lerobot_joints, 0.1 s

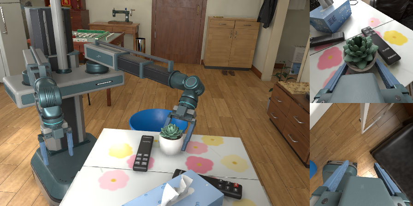R joints 11 43 77 0 -90 -11, 561 -271 687, 0 0 -100, 0 -100 0, 80. L joints 2 169 151 45 -77 -77, 830 39 759, 25 -68 -69, -94 -35 0, 76. Torso joints 437. Camera 1338 -493 1239, -69 60 -40, 65 76 3
{"right_j1.pos": 11.2, "right_j2.pos": 43.2, "right_j3.pos": 76.9, "right_j4.pos": 0.0, "right_j5.pos": -90.0, "right_j6.pos": -11.2, "right_grip.pos": 100, "left_j1.pos": 2.4, "left_j2.pos": 169.4, "left_j3.pos": 151.0, "left_j4.pos": 44.6, "left_j5.pos": -77.3, "left_j6.pos": -77.3, "left_grip.pos": 95, "t1.pos": 436.6}

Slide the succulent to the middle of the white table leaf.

{"right_j1.pos": 11.2, "right_j2.pos": 43.2, "right_j3.pos": 76.9, "right_j4.pos": 0.0, "right_j5.pos": -90.0, "right_j6.pos": -11.2, "right_grip.pos": 100, "left_j1.pos": 2.3, "left_j2.pos": 169.2, "left_j3.pos": 150.8, "left_j4.pos": 44.6, "left_j5.pos": -77.1, "left_j6.pos": -77.3, "left_grip.pos": 100, "t1.pos": 436.5}
